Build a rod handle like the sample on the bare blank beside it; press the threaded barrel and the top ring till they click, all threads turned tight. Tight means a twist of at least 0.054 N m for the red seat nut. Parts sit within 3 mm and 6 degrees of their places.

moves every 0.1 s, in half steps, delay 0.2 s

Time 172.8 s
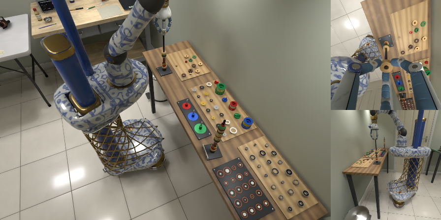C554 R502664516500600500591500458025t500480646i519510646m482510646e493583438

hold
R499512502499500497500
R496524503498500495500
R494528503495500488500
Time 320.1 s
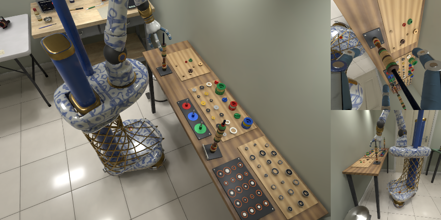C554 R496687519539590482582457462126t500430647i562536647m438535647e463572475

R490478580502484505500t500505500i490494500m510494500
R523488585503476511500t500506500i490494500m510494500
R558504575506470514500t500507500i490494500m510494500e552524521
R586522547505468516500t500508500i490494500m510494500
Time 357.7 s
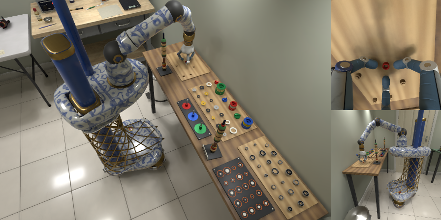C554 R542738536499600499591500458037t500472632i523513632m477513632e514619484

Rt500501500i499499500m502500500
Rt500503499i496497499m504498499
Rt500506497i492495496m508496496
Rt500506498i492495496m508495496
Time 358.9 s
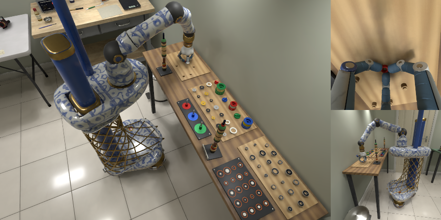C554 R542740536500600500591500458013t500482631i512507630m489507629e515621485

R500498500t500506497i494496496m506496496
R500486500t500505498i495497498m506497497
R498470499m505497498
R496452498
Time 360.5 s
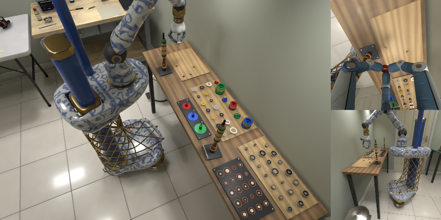C554 R523691528501600500591499458012t500484631i511507631m489507631e492583467

R451400481
R454404480
R455410479
R458428476
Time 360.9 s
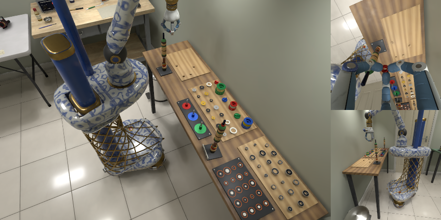C554 R514672524501600500591499458012t500484631i511507631m489507631e475572460

R466452475
R480486478m504496496
R494512481
R502520488
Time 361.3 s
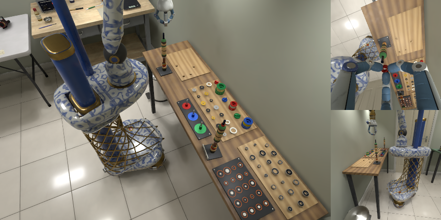C554 R503654519500600500591500458012t500484631i511507631m489507631e457567457

R502514492
hold
hold
hold
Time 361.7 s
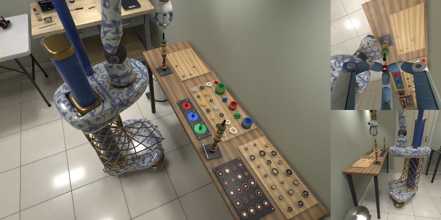C554 R503657516500600499591500458012t500484632i511507631m489507631e456567456

R500516500
R500534500
R500538500
R498534499
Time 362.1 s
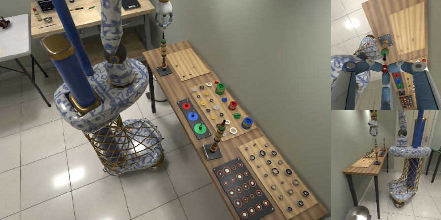C554 R503658516500600499591500458012t500484632i511507631m489507631e456567456

R498524499
R500518500
R500512500
R500510500
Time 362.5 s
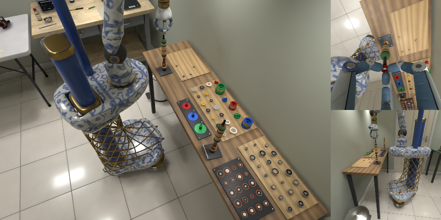C554 R502666516499600499591500458012t500484632i511507631m489507631e460568457

R500506500
hold
Rt500502499i498498498m502497499
hold
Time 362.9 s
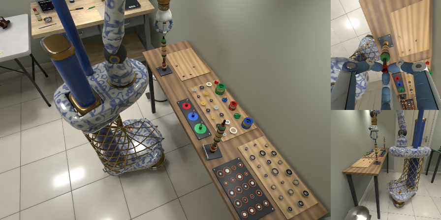C554 R502668516500600499591500458012t500484632i511507631m489507630e461568457

hold
R500502500t500504499m503497499
R500504500
R500504500
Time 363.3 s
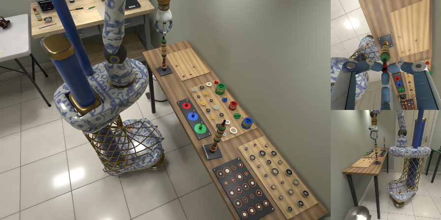C554 R503668516500600499591500458012t500483632i511506631m488506631e461568457

R501504498m504499497
hold
Rt500504498i497498499m505498497
Ri497499499m505498497
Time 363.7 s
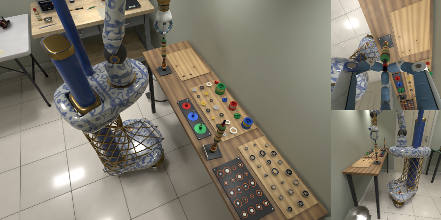C554 R502669516500600499591500458011t500484632i510506630m488505631e462568457

R502500501t500505497i497498499m506497497
Rt500504497i498499499m505498497
Rt500501499i499500500m502499499
Rt500499500i501500500m499500500
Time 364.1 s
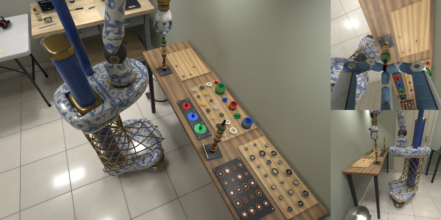C554 R502669516500600499591500458009t500485632i508505629m489506631e462568457

Rt500498500i502501500m499501500
Rt500498500i503501500m498502500
Rt500497500i504503500m496503500
Ri506504502m496503501
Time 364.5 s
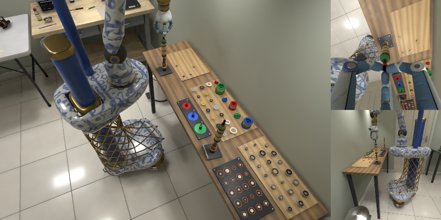C554 R503669516500600499591500458010t500484632i509505629m488505631e462568457

hold
Ri504502503m498502501
hold
Ri502501501
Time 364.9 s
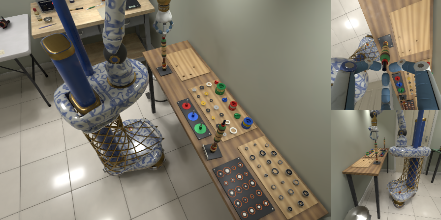C554 R503669516500600499591500458020t500481632i514508631m484509632e462568457

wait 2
R498500499
R496502500
R496506500
R497508501
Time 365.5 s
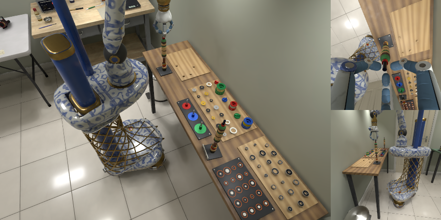C554 R502669516500600499591500458023t500480632i517510632m483510632e462568457

R500510500
R500510500
hold
hold
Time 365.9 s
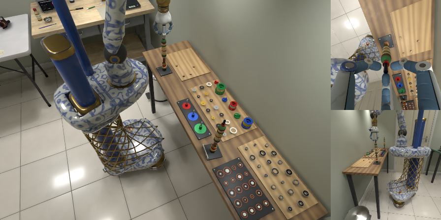C554 R502671516500600499591500458023t500480632i517510632m483510632e463568457

hold
R501502498t500505500i496498500m504498500
R501504498
Rt500505500i496498500m504497500
Rt500504500i496498500m504497500
Rt500504500i496498500m504497500
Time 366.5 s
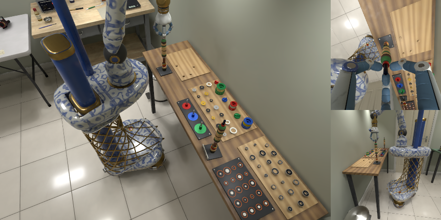C554 R502672516500600499591500458017t500484632i515508632m486508633e463568457

R500500500t500504500i496498500m504498500
Rt500499500i496498500m505498500
Ri500500499m502499500
R500506500t500502499i498498498m502499498
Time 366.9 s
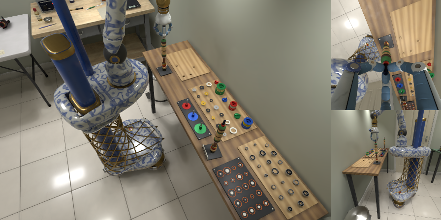C554 R502672516500600499591500458008t500488633i511506633m490505633e463568457

R500510500t500504498i497498497m503498497e513502496
R500514500
R500518500
R500520500
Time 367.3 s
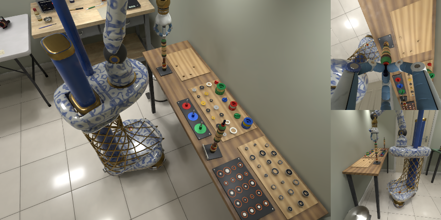C554 R502673516500600499591500458006t500488632i510506632m492505632e464568457

R500522500m502499499
R500526500
R500528500
hold
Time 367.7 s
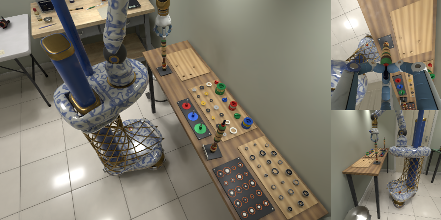C554 R502675516500600500591500458006t500489630i510506630m492505630e466569457

hold
R501506498
R502488501t500500501i499499500m501499500
R500488500t500500499i500500499m500500499
R500492500t500499498i501501498m499501498
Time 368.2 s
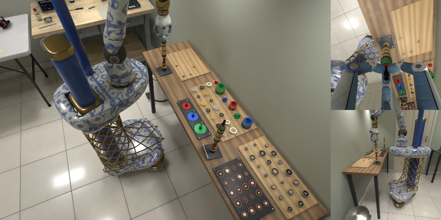C554 R502675516500600500591500458006t500489630i510506630m492505630e466569457

Rt500498499i502501499m499501499
Rt500497499i502501499m498501499
Rt500497500i502502500m497502500
Rt500497500m497502500
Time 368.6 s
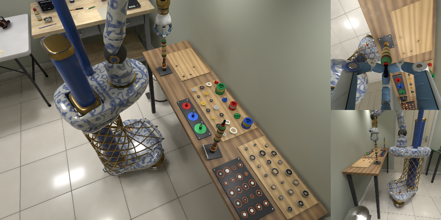C554 R502673516500600499591500458010t500487630i512507629m490506630e465569457

Rt500497502i503502502m496502502
Rt500497502i503501502m496502502
Rt500501503i501500503m499500503
R501506498t500504502i498498502m502498502
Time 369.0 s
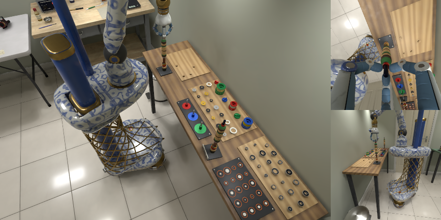C554 R502673516500600499591500458017t500483631i514509630m486508630e465569457

R501512498m503498501
R500512500t500505500i496498500m504498500
Rt500500499i496498500m504498500
Rt500499500i500499500m504498500
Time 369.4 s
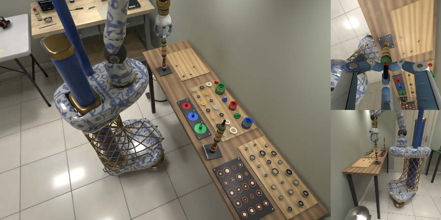C554 R502675516500600499591500458013t500486633i513508633m487507633e466569457

Rt500500499i499499499m501499499
R500504500i498499499
Rm501500499
R500504500t500501500
hold
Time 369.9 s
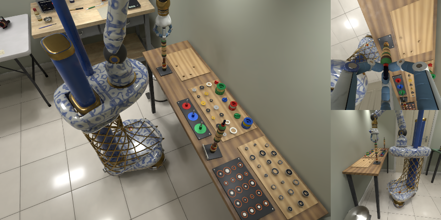C554 R502675516500600499591500458012t500486632i513507632m488506632e466569457

hold
R500502500
R500500500
R500496500
R500494500
R500494500
hold
R500496500t500501500m501499499
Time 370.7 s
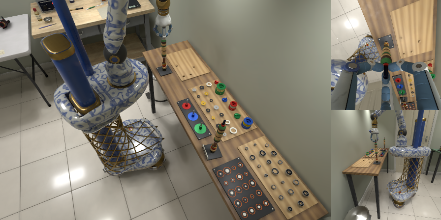C554 R502674516500600499591500458011t500486632i512507633m489506632e465569457

Rm501500499
Rt500501500
Rm501500500
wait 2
Rt500499500i501500500m499501500
Rt500495500i504502500m495503500
Rt500493501i505503501m493504501
Ri505503501
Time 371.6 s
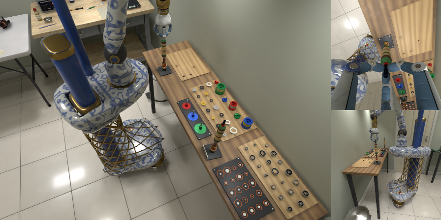C554 R502674516500600499591500458009t500487632i511506632m490506632e465569457

Ri503502500
Rt500499500
hold
hold
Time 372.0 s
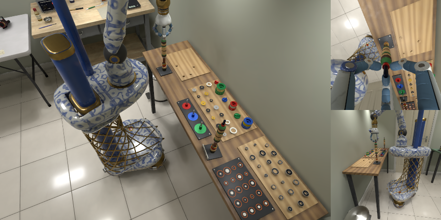C554 R502674516500600499591500458022t500481633i516509633m484510633e465569457

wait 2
R500498500
hold
R500502500
R501506498
R501506498
R500502500
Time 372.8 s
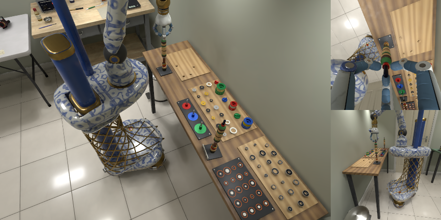C554 R502674516500600499591500458023t500480633i517510632m483510633e465569457

hold
hold
Rt500503500i498499500m503498500
Rt500505500i496498500m504497500
Rt500505500m504497500
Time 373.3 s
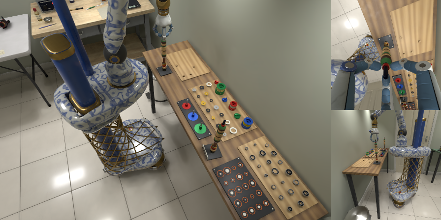C554 R502674516500600499591500458023t500481633i517510632m483510633e465569457

Rt500504500i496498500m505497500
Rt500504500i496498500m505498500
Rt500499500i496498500m505498500
Rt500500499i499500500m501500500
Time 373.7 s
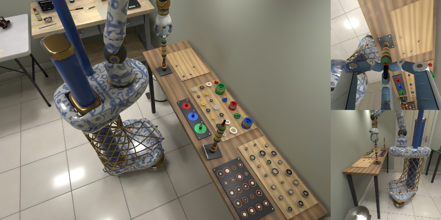C554 R502674516500600499591500458012t500486633i513507632m488506633e465569457

Rt500510492i487492489m514492488
Rt500520485i476486476m524486474
Rt500526477i470483463m531483461
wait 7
R501504498
R501508498
R501512498
R501518498
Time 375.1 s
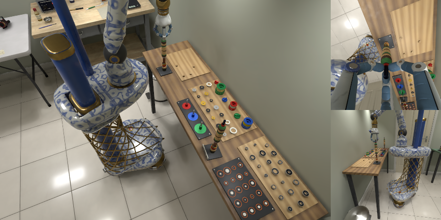C554 R502674516500600499591500458011t500487632i512508633m489507633e465569457

R501524498
R501528498
R501532498
R501534498
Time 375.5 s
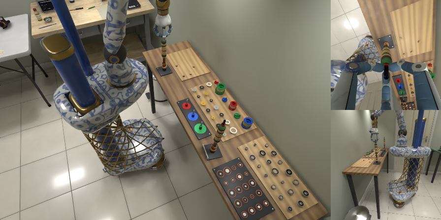C554 R502674516500600500591500458011t500487632i512508633m489507633e466569458

R503534499
Rt500524480i469481466m531481464
hold
hold
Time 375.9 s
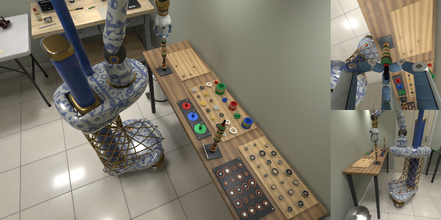C554 R501675516501600500591499458012t500487631i513508631m489507632e466569458

R501524498t500522484i472483472m529483470
R501518498t500519487i475485477m526485476
R501510498t500516490i479487482m522487481
R501504498t500512493i483489487m518490486
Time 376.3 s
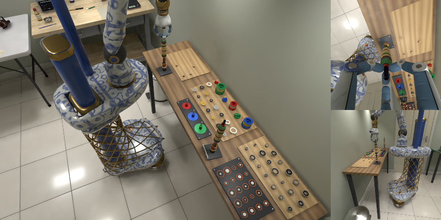C554 R502675516500600500591500458012t500487631i512508632m488507632e466569458

R500502500t500510495i487492491m514492490
Rt500509495i489493492m513493491
Rt500508496i490493493m512494492
Rt500507496i491494493m511494492
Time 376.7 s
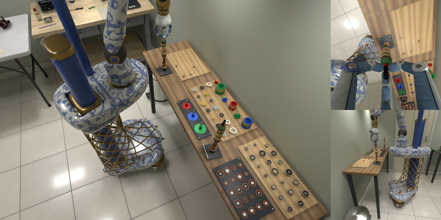C554 R502674516500600499591500458011t500486632i512508632m489506633e465569458

Rt500505497i493495495m508496495
Rt500502499i497498498m503498498
Rt500499500i501500500m499500500
Rt500498500i501501500m499501500
Rt500497500i502501500m498501500
Rt500497500i503502500m497502500
Rt500495500i505503500m493504500
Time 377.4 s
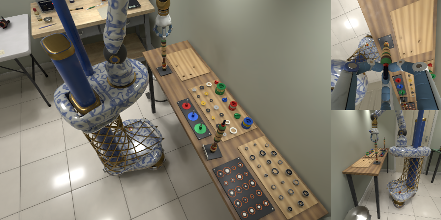C554 R502675516500600499591500458013t500485632i513508632m488506632e466569458

Rt500490500i510505500m489506500
Rt500485501i513507500m487508500
hold
Rt500494500
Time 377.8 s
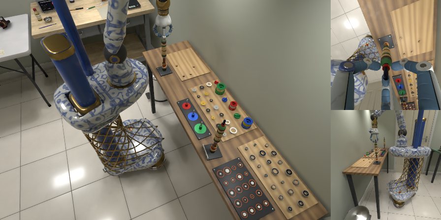C554 R502675516500600499591500458025t500479632i518511632m482510633e466569458

Ri502501500
R501498498
R500484500
R500468500
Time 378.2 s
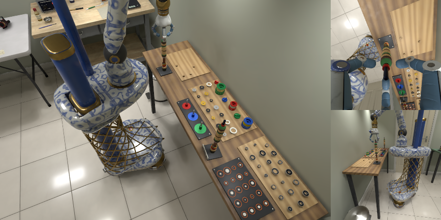C554 R502675516500600499591500458048t500468632i527516632m473516633e466569458

R500448500
R500434500
R502426501
R505424503
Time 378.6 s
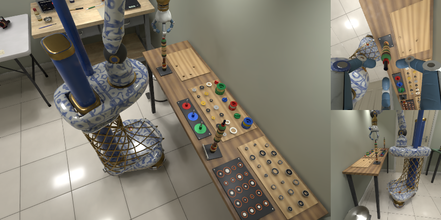C554 R502666516500600500591500458048t500468632i527516632m473516633e461568457

R517424507
R528430512
R543444518
R552460521
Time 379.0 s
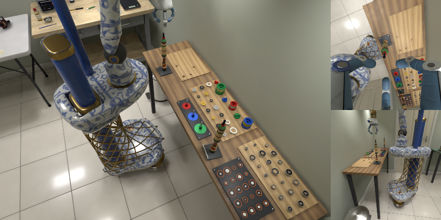C554 R504650517500600500591500458048t500468632i527516632m473516633e454566456

R552478521e566514503
R543492518
R524498510
hold
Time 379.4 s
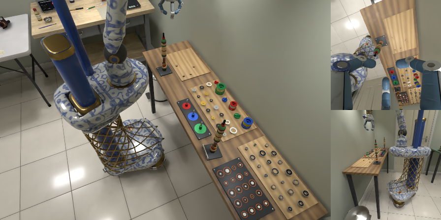C554 R514643521499600499591500458048t500468632i527516632m473516633e464568457

R500500500
hold
hold
hold
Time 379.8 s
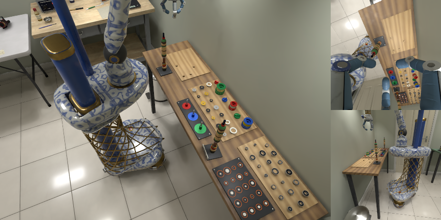C554 R516643522500600499591500458048t500468632i527516632m473516633e468569457

hold
hold
hold
hold
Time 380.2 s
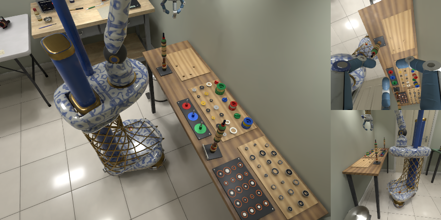C554 R516643522500600499591500458048t500468632i527516632m473516633e468569457

hold
hold
